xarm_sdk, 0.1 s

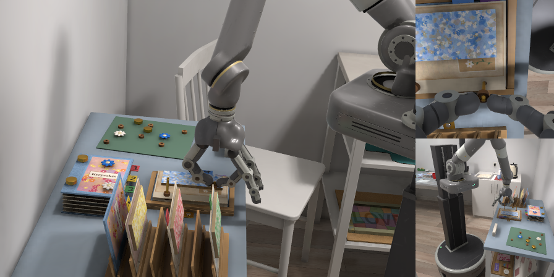R 331 318 68, 0 0 -100, -88 -48 0, 8, tips 0 -18 158, 30 101 174, 0 13 160, -30 100 174. Base. Camera -428 1441 866, 51 -73 -45, -79 -60 7
arm.set_servo_cartesian([331.2, 318.0, 68.3, 179.9, -0.1, -61.2])
arm.set_gripper_position(43)
arm.move_thumb(0.0, -18.4, 157.9)
arm.move_index(30.3, 101.0, 173.6)
arm.move_middle(0.0, 12.7, 160.1)
arm.move_ring(-30.3, 100.2, 173.8)
base.move(0.0, 0.0, 0.0)

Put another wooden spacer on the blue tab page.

arm.set_servo_cartesian([331.0, 317.9, 47.6, 180.0, -0.1, -61.2])
arm.set_gripper_position(0)
arm.move_thumb(0.0, -15.9, 156.5)
arm.move_index(30.3, 101.4, 173.4)
arm.move_middle(0.0, 7.9, 157.8)
arm.move_ring(-30.3, 100.6, 173.6)
base.move(0.2, 0.0, 0.0)
